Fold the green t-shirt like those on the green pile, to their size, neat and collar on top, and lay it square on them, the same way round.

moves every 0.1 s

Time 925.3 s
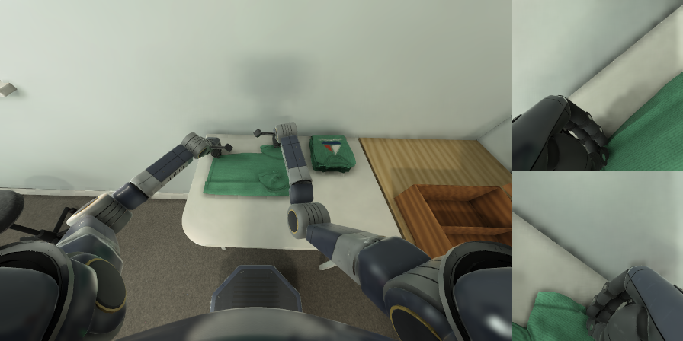C554 R526646395500600507507493600000t516544622i521557625m504554624r487553622l472555610e535609289 L457646380501600508493508401000t516457622i521443625m504444624r488446622l472444609e406597288 E500554

Ri499492497 Lt501490496
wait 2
R500497498l500499500 L501498498
R500493497 L501496498
R500489497 L500494498
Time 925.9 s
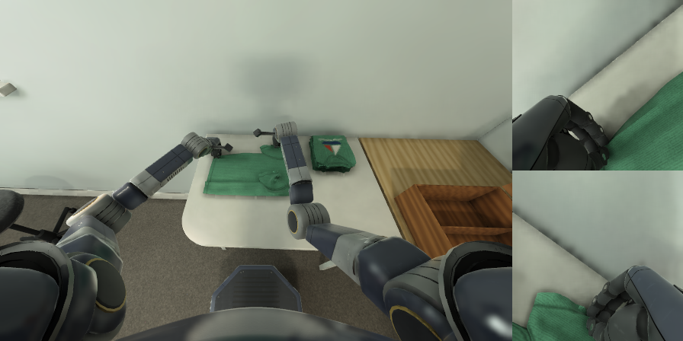C555 R526646395500600507507493600000t516544622i521557625m504554623r487552622l472554610e535609288 L457646380500600507493507401000t517457622i521443625m504444624r488447622l472446609e405597287 E500554

R500487496 L500493498
R500488496 L500493498
R501491496e496498500 L501494498
R501495498 L501496498
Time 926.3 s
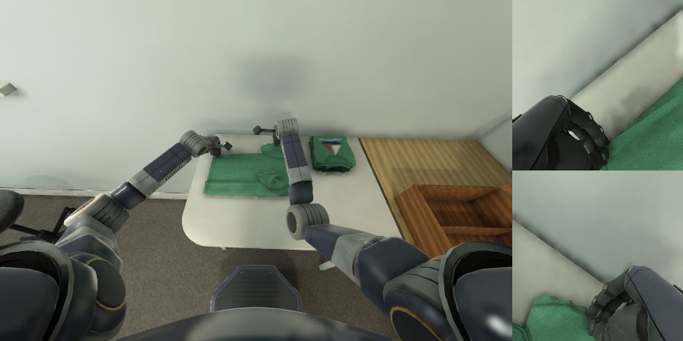C555 R525641393501600507507493600000t516544622i521557625m504554623r487552622l472554610e534609288 L457644379501600508493508401000t517457622i521443625m504444624r488447622l472446609e405597287 E500554

hold
R501499499
hold
R501497498 L500498499
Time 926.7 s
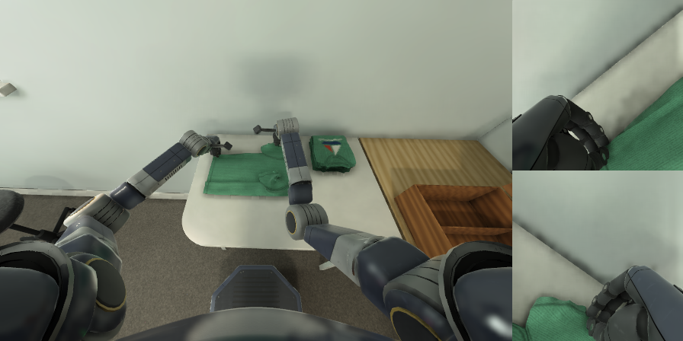C555 R525640393500600507507493600000t516544622i521557625m504554623r487552622l472554610e534609288 L457643379501600507493508401000t516457622i521443625m504444624r488447622l472446609e405597287 E500554

R501489494501500500500 L500496498
R500480488 L500493496501500500500
R500476483502500500500 L500491494502500500500
R500475479503500500500 L500492493502500500500
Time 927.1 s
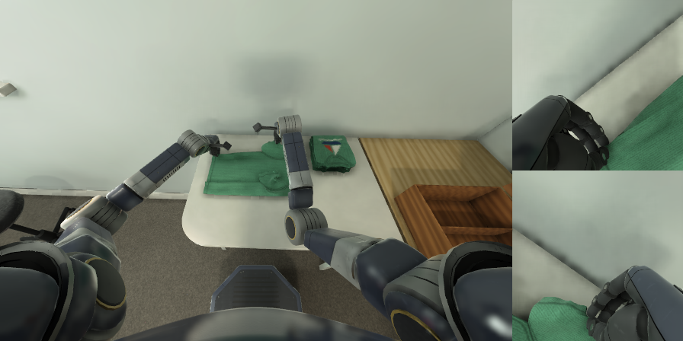C555 R525632388501600510507490599000t516544622i521557625m504554623r487552622l472554610e533611285 L456640378501600509493509401000t517457622i521443625m504444624r488447622l472446609e404597286 E500554

R501478476502500500500 L500494492502500500500
R500481475502500500500 L500495491503500500500
R500485474502500500500 L500496491503500500500
R500489473502500500500 L500497491503500500500
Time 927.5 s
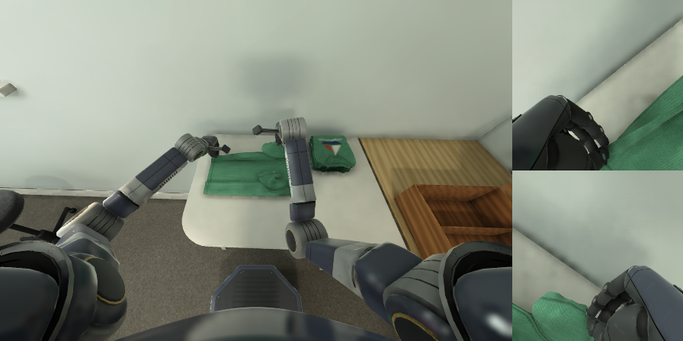C554 R525624377501599513507487599000t516544622i521557625m504554623r487552622l472554610e534616279 L456638374501599514493514401000t517457622i521443625m504444624r488447622l472446609e402599282 E500554

R500495473502500500500 L500499490502500500500e496503492
R501501473503500499500 L500500490502500500500e496503492
R500506474 L500500490503500500500
R500509474502500500500 L501501490503500500500
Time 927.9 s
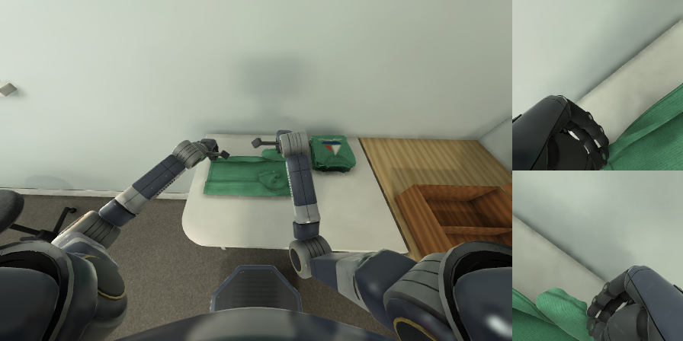C554 R525625366502598517507483598000t516544622i521557625m504554623r487552622l472554610e536621269 L456638371501598518493518402000t517457622i521443625m504444624r488447622l472446609e401601278 E500554

R501512474503500500500 L500502490502500500500
R501514475503500500500 L500503491502500500500
R500515478502500500500 L500503492503500500500
R500515480502500500500 L500504492503500500500
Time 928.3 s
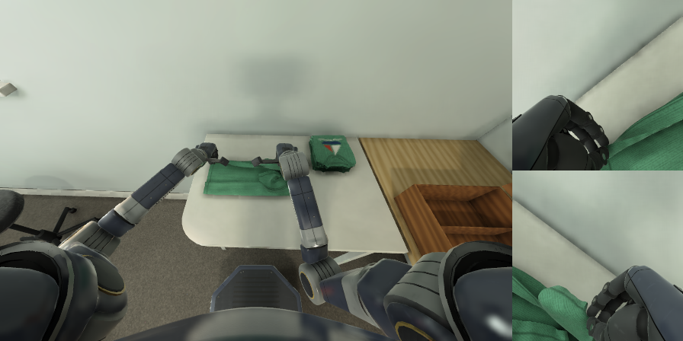C554 R525631356502598522507478597000t516544622i521557625m504554623r487552622l472554610e542626256 L456640367501598521493521403000t516457622i521443625m504444624r488447622l472446609e400604273 E500554

R500515482502500500500 L500504493503500500500
R501513486502500500500 L501504493
R501507492 L501502495501500500500
hold
